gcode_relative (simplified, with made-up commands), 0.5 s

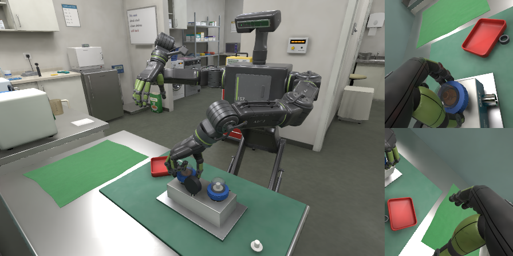R 493 -256 1079, 0 0 -100, 100 0 0, 96, tips 15 -12 123, 21 106 124, 4 106 125, -13 107 122, -28 104 102. L 633 -26 915, 0 0 -100, -27 96 1, 54, tips 15 -11 125, 24 -80 126, 6 -81 126, -10 -40 66, -21 -39 60. Camera 1070 269 1289, -78 -48 -39, -52 85 -2

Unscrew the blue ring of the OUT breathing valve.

T2 G91 G1 X0.1 Y0.4 Z-0.7 A0.0 B-0.1 C37.6 S34.4
T2 M100 (thumb) 2.3 -25.8 -5.1
T2 M100 (index) -1.3 14.0 -2.1
T2 M100 (middle) -0.6 14.1 -3.6
T2 M100 (ring) 0.0 0.5 -3.1
T2 M100 (little) 1.0 -0.1 -3.5
